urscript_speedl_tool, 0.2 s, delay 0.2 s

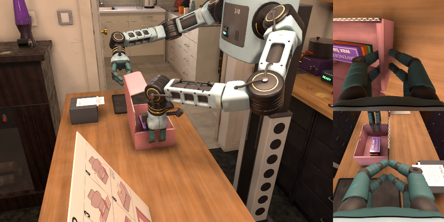R -185 417 1109, 20 60 -77, -97 0 -25, 0, tips 18 -6 131, 19 7 130, -19 4 130, -19 -10 130. L -35 524 816, -7 97 25, 24 26 -94, 3, tips 18 7 130, 19 -13 131, -19 -13 131, -19 7 130. Base. Camera 570, 1 45 89, 100 -1 0

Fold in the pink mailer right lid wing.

speedl(in_tool([0.001, -0.002, 0.000, 0.00, 0.00, 0.00]), a=5) # right
rq_move(255) # right
set_thumb([0.000, 0.000, 0.000]) # right
set_index([0.000, 0.000, 0.000]) # right
set_middle([0.000, 0.000, 0.000]) # right
set_ring([0.000, 0.000, 0.000]) # right
speedl(in_tool([0.002, 0.000, -0.001, 0.00, 0.00, 0.00]), a=5) # left
rq_move(255) # left
set_thumb([0.000, 0.006, 0.006]) # left
set_index([0.000, 0.000, 0.000]) # left
set_middle([0.000, 0.001, -0.005]) # left
set_ring([0.000, 0.000, 0.000]) # left
set_base([0.000, 0.000, 0.00])
